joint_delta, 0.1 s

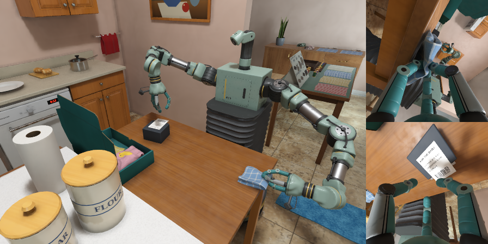R joints 133 59 -122 110 -91 97 -15, 429 -296 180, 0 18 -98, -87 -48 -9, 45, tips 0 -31 146, 26 15 147, -26 16 146. L joints 65 64 -93 65 -38 105 -91, 454 326 38, -1 -99 -12, 87 -7 50, 1, tips 0 8 147, 9 -4 148, -7 -4 148. Torso joints 253. Base. Camera 1216 465 710, -69 -53 -50, -60 80 -1

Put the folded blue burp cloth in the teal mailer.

R500500500500500500500499t500500500i500500500m500500500 L533522497550484442565544t500469477i462521464m537521463 B500500500
